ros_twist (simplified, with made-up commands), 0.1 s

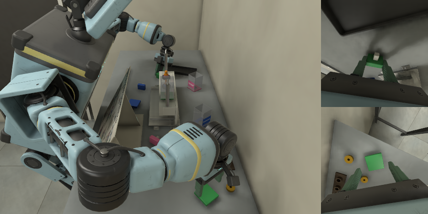R 540 -346 65, 0 0 -100, -81 -59 0, 78. L 382 442 24, -26 -27 -93, 71 -70 0, 43. Base. Camera 389 -760 690, 0 80 -60, 100 0 0

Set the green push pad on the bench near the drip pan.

right_twist: {linear: {x: 0.000, y: 0.000, z: 0.000}, angular: {x: 0.00, y: 0.00, z: 0.00}}
right_gripper: {position: 0.078}
left_twist: {linear: {x: 0.000, y: 0.000, z: 0.000}, angular: {x: 0.00, y: 0.00, z: 0.00}}
left_gripper: {position: 0.057}
cmd_vel: {linear: {x: 0.000, y: 0.000}, angular: {z: 0.00}}
